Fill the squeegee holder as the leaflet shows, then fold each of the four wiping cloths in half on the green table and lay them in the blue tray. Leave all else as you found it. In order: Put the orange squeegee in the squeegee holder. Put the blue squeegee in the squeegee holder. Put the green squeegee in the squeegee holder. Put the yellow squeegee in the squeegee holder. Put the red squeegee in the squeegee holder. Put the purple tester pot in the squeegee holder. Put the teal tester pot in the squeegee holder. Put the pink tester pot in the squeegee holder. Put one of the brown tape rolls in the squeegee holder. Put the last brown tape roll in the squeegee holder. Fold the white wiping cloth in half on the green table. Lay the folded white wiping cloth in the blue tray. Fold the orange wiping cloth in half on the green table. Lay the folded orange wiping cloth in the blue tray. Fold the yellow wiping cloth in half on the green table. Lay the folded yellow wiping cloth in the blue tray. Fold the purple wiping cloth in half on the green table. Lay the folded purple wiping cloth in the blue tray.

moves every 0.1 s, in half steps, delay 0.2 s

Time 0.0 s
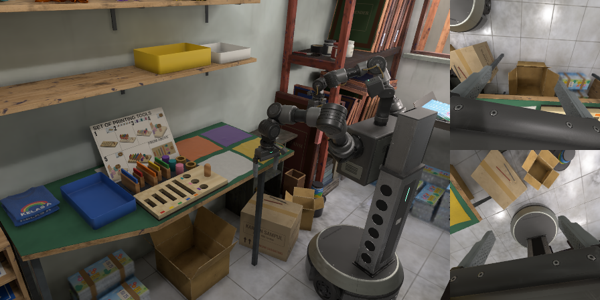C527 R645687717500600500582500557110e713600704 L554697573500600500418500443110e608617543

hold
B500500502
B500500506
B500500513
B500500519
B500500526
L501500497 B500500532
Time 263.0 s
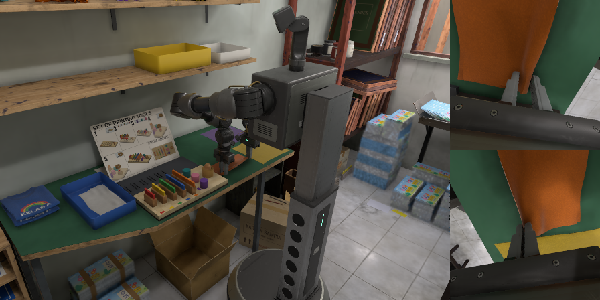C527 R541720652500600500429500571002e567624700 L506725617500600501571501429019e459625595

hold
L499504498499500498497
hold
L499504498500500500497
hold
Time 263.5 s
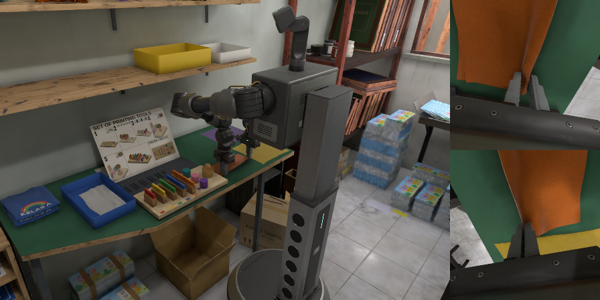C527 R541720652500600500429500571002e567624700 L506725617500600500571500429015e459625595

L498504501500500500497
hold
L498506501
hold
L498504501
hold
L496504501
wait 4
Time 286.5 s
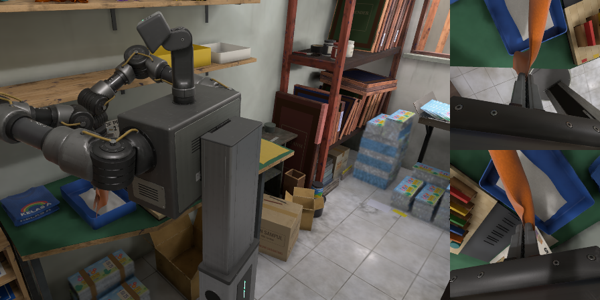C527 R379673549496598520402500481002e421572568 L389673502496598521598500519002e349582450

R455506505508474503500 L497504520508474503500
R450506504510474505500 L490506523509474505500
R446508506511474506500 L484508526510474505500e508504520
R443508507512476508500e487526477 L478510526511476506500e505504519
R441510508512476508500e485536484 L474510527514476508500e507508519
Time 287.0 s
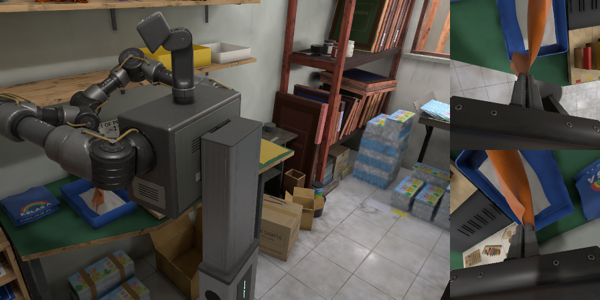C527 R368674550489596525409500459002e418574561 L388674507489596525591500541002e351583456

R441510508512476508500e485538484 L473510530512476508500
R441510508512476508500e489538489 L472510532512476508500
R441510508513476510500e489538489 L471510531512476508500
R442510505511478511500e491540493 L469510531513478510500
R442516505508480510500e490544491 L466514528510482509500
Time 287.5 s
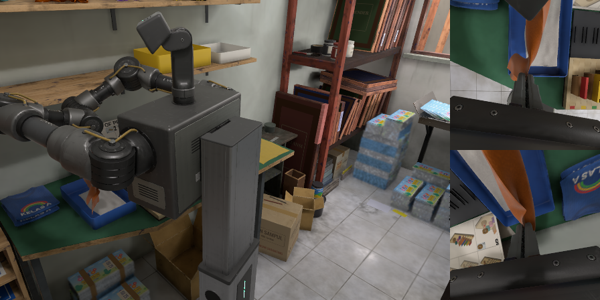C527 R354676552478592531419500441002e415582557 L381676514477592531581500559002e353585461

R445522508507486506500e493548488 L464522523505486507500
R456532509503492503500e492554484 L465534516501492502500
R470540505498496501500 L473540508499496498500
R483546500497498497500e496558489 L483544500499500496500e492526490
R491544499496500495500 L493542498496500495500e494532491
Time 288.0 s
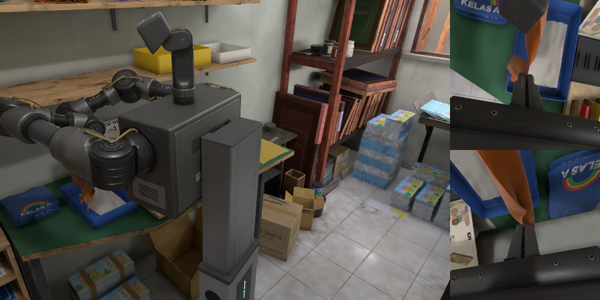C527 R340681554468589533428500431002e412593553 L373681520468589533572501570002e354590464

R497538499496500495500 L497538499496500495500
R497530499495500498500 L499532498496500495500
R497522499 L497522499497500497500
R499518498497500499500e498524494 L499516498
Re499518498
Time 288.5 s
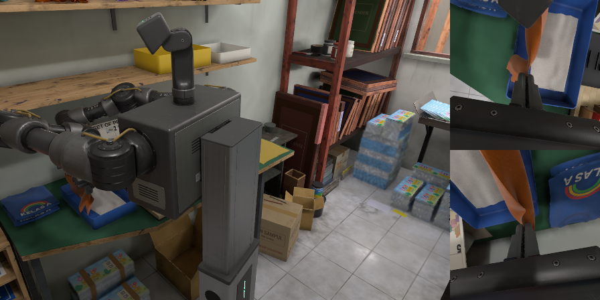C527 R338691554471591530428500430002e411604550 L371691520471591530572500570002e353598462

L502504499
R501500502
hold
hold
hold
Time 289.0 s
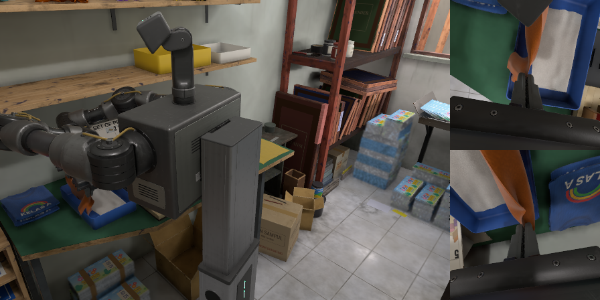C527 R338693554471591529428500430002e412607550 L371694520471591529572500570002e353600462

hold
hold
hold
hold
hold
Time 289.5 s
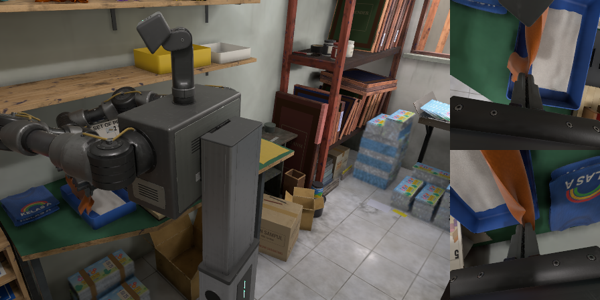C527 R338694554471591529428500430002e412607550 L371694520471591529572500570002e353600462

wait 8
R501504502499500498500 L503504501497500499500
R504512505499500496500 L504512505497500497500
R507520508496500495500 L507520508496500495500
R511526511494500496500 L511526511496500495500
R515532516493500494500 L516530513493500494500
R518534519493498494500 L520534518493500492500
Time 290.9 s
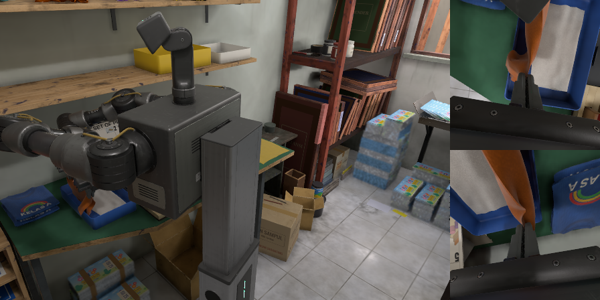C527 R339696555474592528428500430002e412609549 L371696521474593527572500570002e353601463

R522534524493498492500 L524532523493498492500
R523532525493500492500 L527532524493500494500
R524532527493500492500 L525532527493500494500
R525530525493500494500 L525532525493500494500
R525532527493500494500 L527530526495500493500
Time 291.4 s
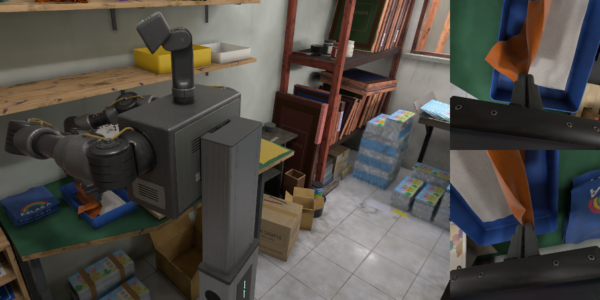C527 R343704560479595522428500430002e413613553 L377704526479595521572500570002e357607469

R525530527494500496500 L527530526496500495500
R525530527494500496500 L527530526496500495500
R525530527493500494500 L525530525494500496500
R525532527493500494500 L525530525493500494500
R523530525496500495500 L525530525495498493500
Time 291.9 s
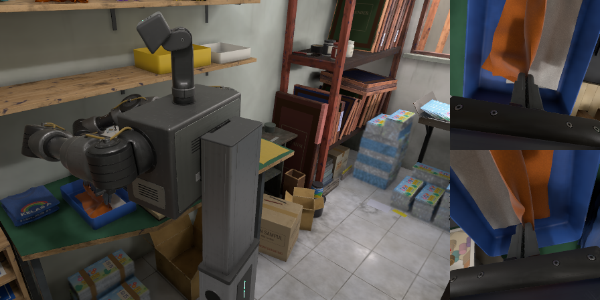C527 R350712567484597516428500430002e416617560 L383712532484597517572500570002e363614477

R522528524496500495500 L524528523496498495500
R520524522496500495500 L521524520497500497500
R518520519 L517520517497500497500
R517518515497500497500 L517518515497500497500
R514514514497500497500 L514514514497500497500
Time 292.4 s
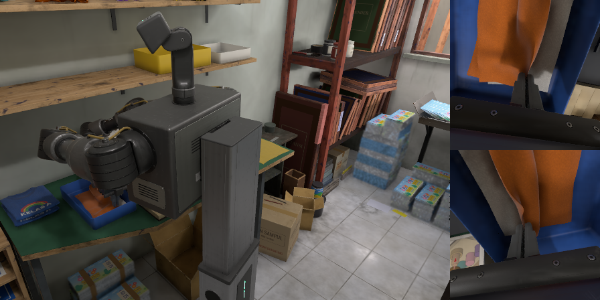C527 R355719573488599512428500430002e418622563 L389719538488598512572500570002e371620483

R511512513497500497500 L513510510
R508508510 L511508506499500498500
R507504506499500498500 L507508506499500498500
hold
R501500502 L503502501
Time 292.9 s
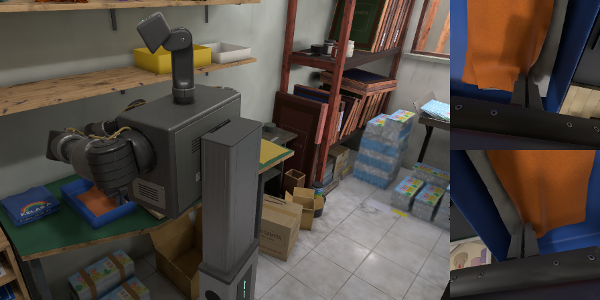C527 R358722576490599510428500430002e419625565 L392722541490599510572500570002e375622487

hold
hold
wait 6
R501500502500498500524 L500502500500500500524
R501500504 L503502501
R502500506500500500500 L505500502
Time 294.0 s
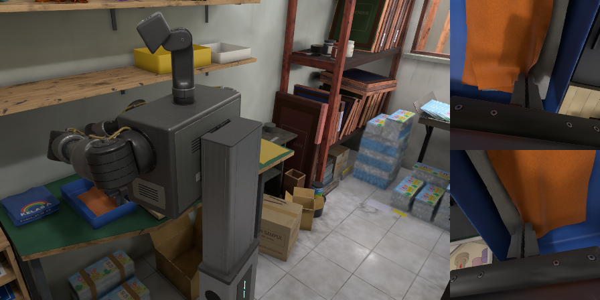C527 R358723576491599510428500430002e419625565 L392722541490599510572500570002e376623487

R504500505 L505498507
R506498504 L505498507
R506498504 L507500506
R506500504 L506500504
R506500504 L504500505
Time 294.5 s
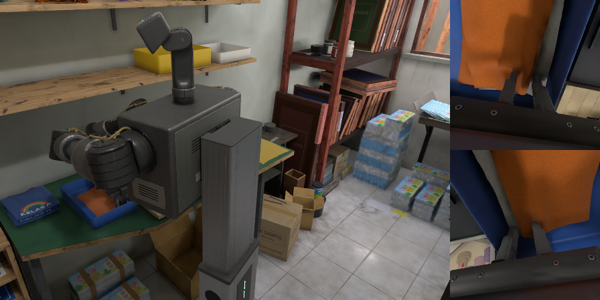C527 R359722577491599510428500430026e420624566 L393722542490599510572500570026e377623488

R504500505 L503498503
R503494503 L503494501
R502488499501500502500 L502488499
R501480497 L500480500503500501500
R501476497503500503500 L501474497503500503500
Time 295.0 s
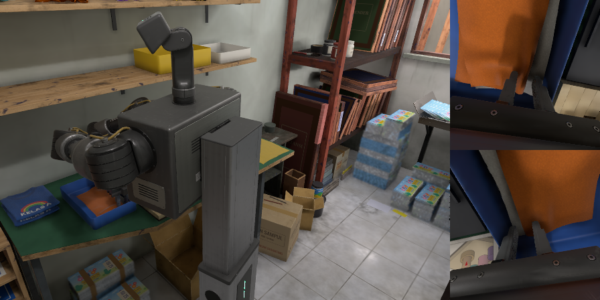C527 R360722578490599510428500430026e421624569 L394722543490599510572500570026e378623489

R499468496504500505500 L499470496504500505500
R496464495504500505500 L498466494504500505500
R496466495503500503500 L496466495503500503500
R496470495503500503500 L498470494503500503500e491474499
R499478496503500503500 L496478495
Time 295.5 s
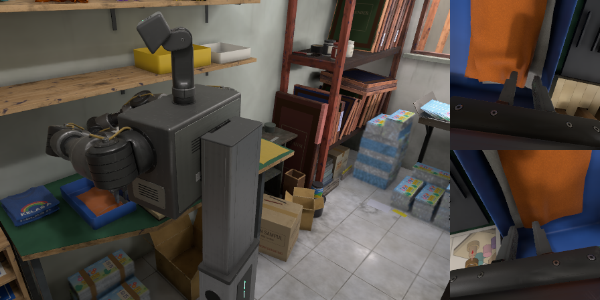C527 R360715578487598513428500430026e422618575 L394715542487598513572500570026e375619488

R499484498 L497484497501500502500
R499492498
L500496500
hold
hold
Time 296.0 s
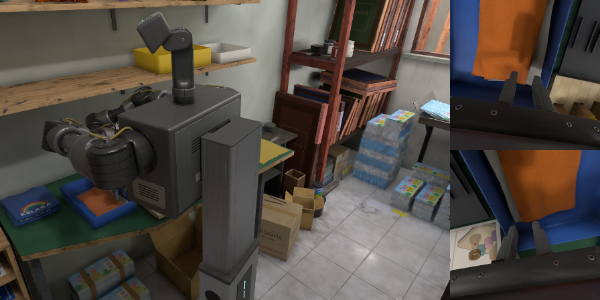C527 R359710577485598515428500430026e423614577 L393711542486598514572500570026e373614487

hold
hold
hold
R502500499
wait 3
L498502494500500500497
L494504490499500498500
L489506483497500497500
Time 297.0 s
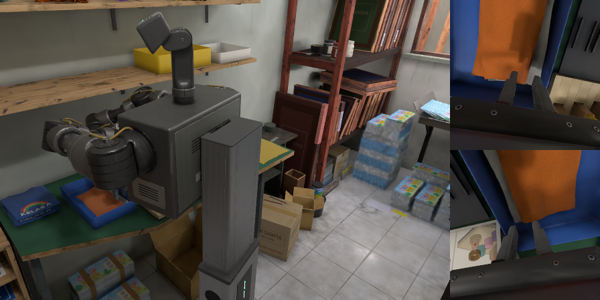C527 R360711577486598515428500430026e423614577 L393710542486598514572500570026e373614487

L488508479496500495497
L483512474495500493500
L480514471493500494497
L479516469493500492500
L481520469493500492497
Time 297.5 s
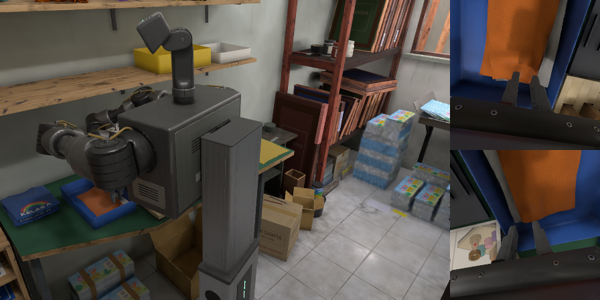C527 R360711577486598515428500430026e423614577 L390713537489599511572500570017e370615484

L485522472493500492500
L488524475493500494497
L490524480493500494500
L492522484496500495497
L494520490497500497500
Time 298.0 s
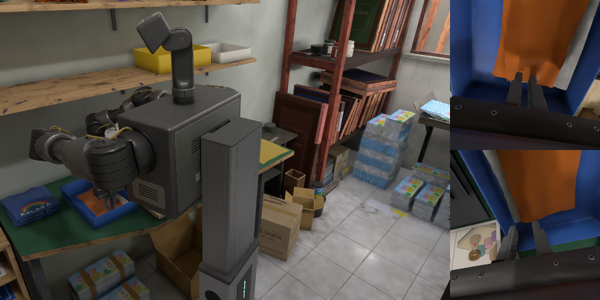C527 R359711577486598515428500430026e423614577 L386718530495600505572500570011e366618479

L497518493497500499497
L500514496
L500510500
hold
hold
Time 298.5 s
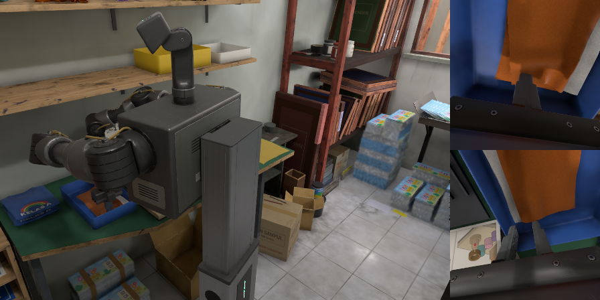C527 R360711577486598515428500430026e423614577 L385722528497600503572500570000e366621478

hold
hold
L502500499
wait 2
L500502500
hold
L500500500
hold
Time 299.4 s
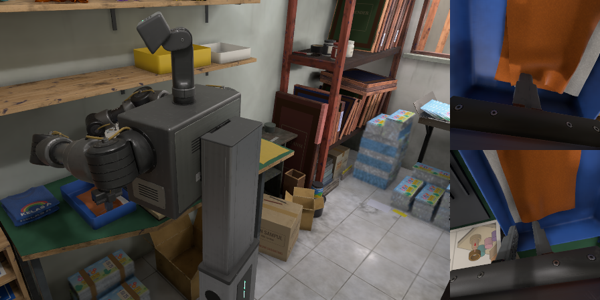C527 R360711577486598515428500430026e423614577 L385723528497600503572500570000e367622478

hold
hold
hold
L500502500
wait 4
L499502498
L497502497
L493500494
L491500493
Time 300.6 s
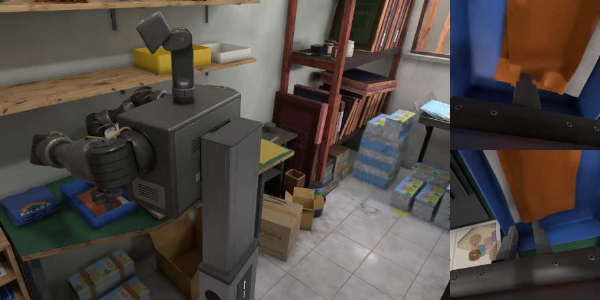C527 R360711577486598515428500430026e423614577 L385723528497600503572500570000e367622478

L490502491
L490502491
L490502491
L491500493
L491502493
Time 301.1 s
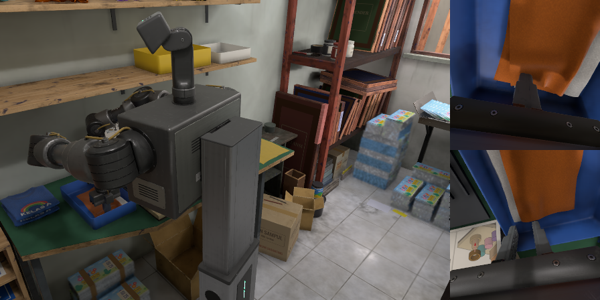C527 R360711577486598515428500430026e423614577 L383724526497600503572500570000e365622477

L490502491
L490502491
L493500492
hold
L499502498
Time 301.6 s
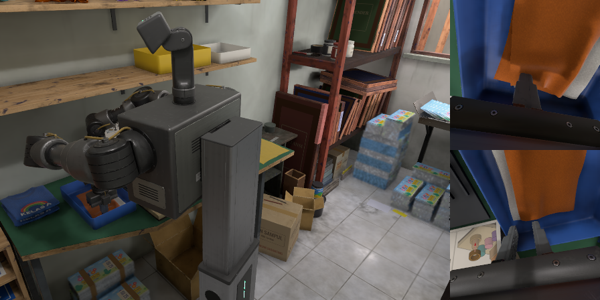C527 R360711577486598515428500430026e423614577 L381724524497600503572500570000e364622475

hold
hold
L500500500
L500496500
L501490502499500498500
L504486505
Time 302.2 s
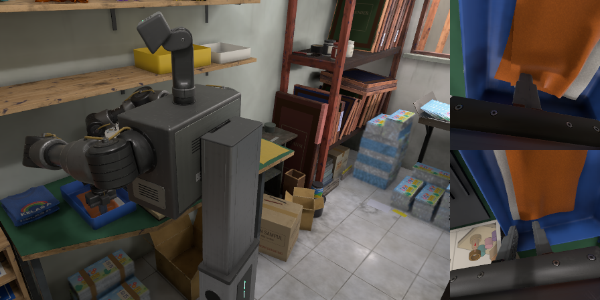C527 R360711577486598515428500430026e423614577 L380724524497600503572500570000e363622474

L507484508
L507488508
hold
hold
hold
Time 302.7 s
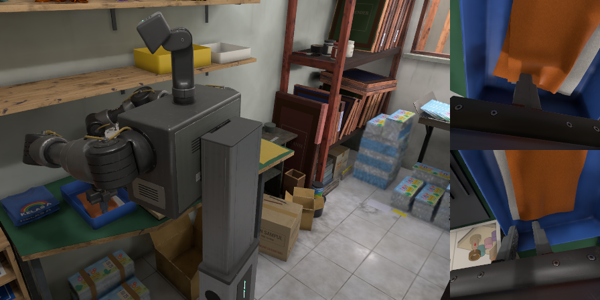C527 R360711577486598515428500430026e423614577 L381721525498600503572500570000e364620475

L507496506500500500540
L513490512
L518492519
L518496519
L517504517
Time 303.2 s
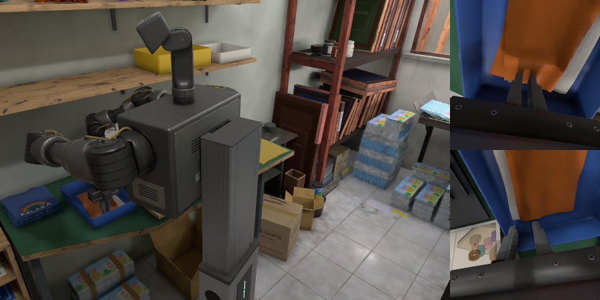C527 R359711577486598515428500430026e423614577 L383720527498600503572500570018e364619476

L514508514
L511514511
L509516507
L503514503
L500512500
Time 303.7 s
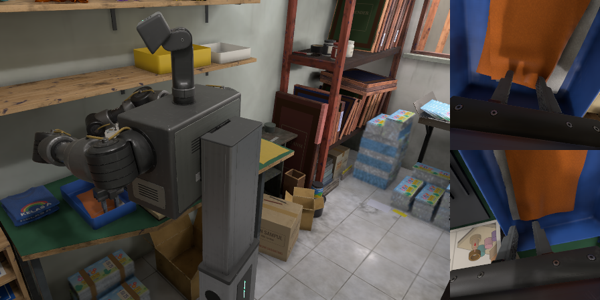C527 R360711577486598515428500430026e423614577 L387721530498600502572500570040e368621480

L500508500
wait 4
L500502500
hold
hold
L500502500
hold
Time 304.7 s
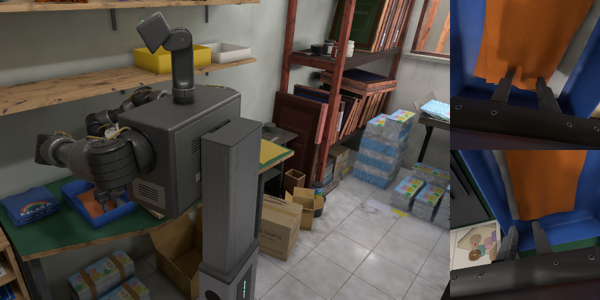C527 R360711577486598515428500430026e423614577 L387724531498600502572500570040e369623481

hold
L500504500
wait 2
L500502500500500500520
L499502496
L495504493
L493504492
L490504491
hold
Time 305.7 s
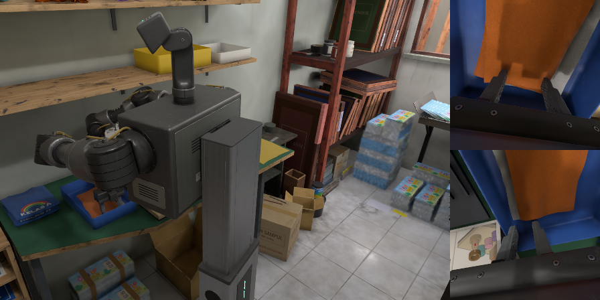C527 R360711577486598515428500430026e423614577 L386724530498600503572500570060e369623480

hold
hold
hold
L500502500
L503502501
L506502504
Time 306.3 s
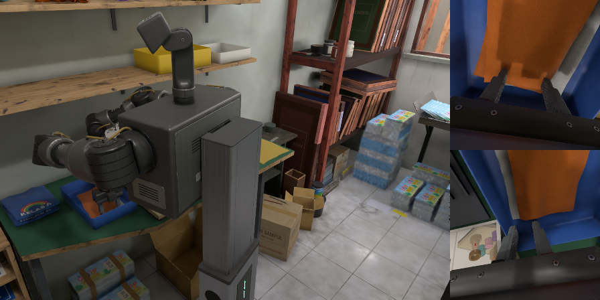C527 R360711577485598515428500430026e423614577 L385724529498600503572499570060e368623479

L509504507
L511504511
L511502511
L511502511
L511502511
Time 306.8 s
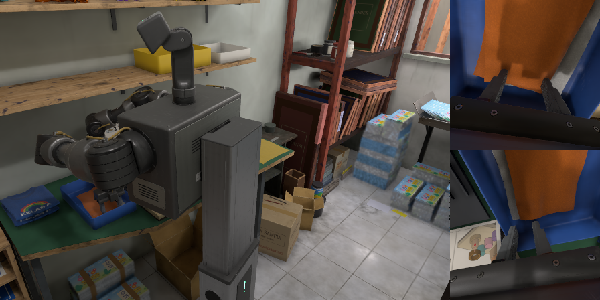C527 R360710576486598515428500430026e423614577 L387724531498600502572500570060e369623480

L510504509
L509504505
L505502502
hold
hold
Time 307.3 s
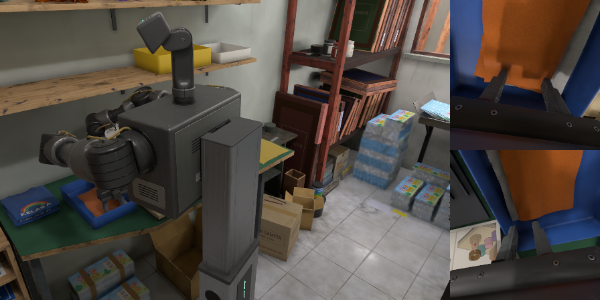C527 R360710576486598515428500430026e423614577 L389724533498600502572500570060e371623482

hold
R497496497503500501500 L500496500
R496494495 L500490500503500501500
R492490490503500503500 L498482501504500505500
R490486487504500505500 L498474501507500506500
R487484484507500506500 L497466499507500508500
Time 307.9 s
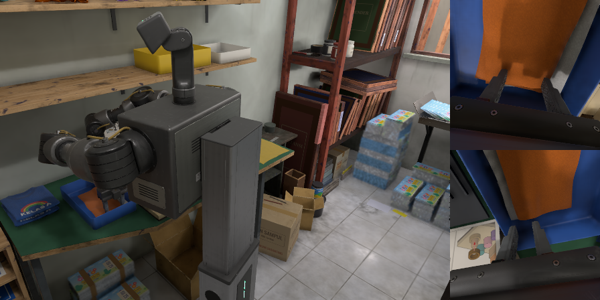C527 R359710576485598516428500430026e422614576 L389722533497600503572499570060e371623482

R486482482507500508500 L497462497510500509500
R485480478507500508500 L494458496511500513500
R482478477510500509500 L490458491514500514500
R481478473510500509500 L487452490517500517500
R481478469510500509500 L486450486521500520500
